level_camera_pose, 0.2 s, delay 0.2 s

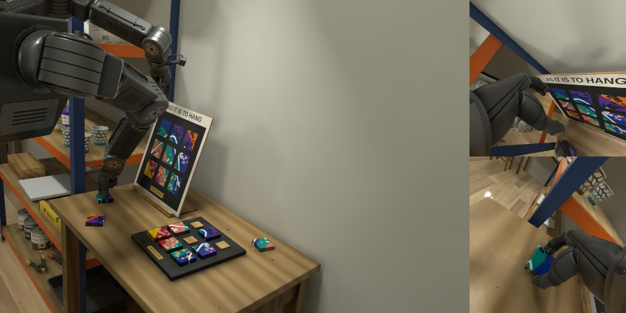R -383 588 1207, 0 100 0, -49 1 87, 53, tips 13 6 105, 20 72 106, 5 71 105, -8 34 55, -18 33 50. L -207 235 1245, 0 100 0, 2 0 -100, 65, tips 12 0 105, 20 -78 105, 5 -78 105, -8 -34 55, -18 -33 50. Base. Camera 607, 4 31 95, 99 -11 0
R404647552500600500451501587053t500500500i500500500m500500500r500500500l500500500 L448559561500600500502500400065t500500500i500500500m500500500r500500500l500500500 B500500500

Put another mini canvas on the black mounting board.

R404648552500600500451500587033t500508499i499495499m500494499l499500500 Lr500500499
